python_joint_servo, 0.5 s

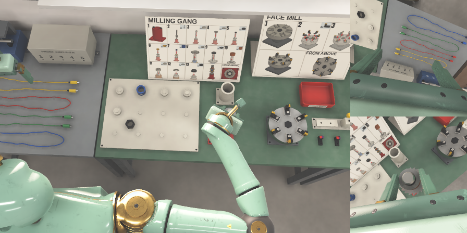R joints 79 107 -73 126 83 -79 -94, 388 -549 264, 52 -35 -78, -57 -82 -1, 44. L joints 135 28 -109 85 163 -116 91, 481 156 415, 0 0 -100, 0 100 0, 110. Torso joints 357. Base. Camera 11 -350 1301, 34 0 -94, -5 -100 -1
right.servo_j([1.378, 1.862, -1.273, 2.206, 1.446, -1.379, -1.646])
right.gripper.move(0.044)
left.servo_j([2.363, 0.497, -1.907, 1.482, 2.836, -2.027, 1.584])
left.gripper.move(0.110)
torso.move(0.357)
base.move(0.000, 0.000, 0.000)

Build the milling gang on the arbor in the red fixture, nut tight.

right.servo_j([1.387, 1.839, -1.153, 2.209, 1.594, -1.515, -1.657])
right.gripper.move(0.059)
left.servo_j([2.363, 0.497, -1.907, 1.481, 2.837, -2.028, 1.583])
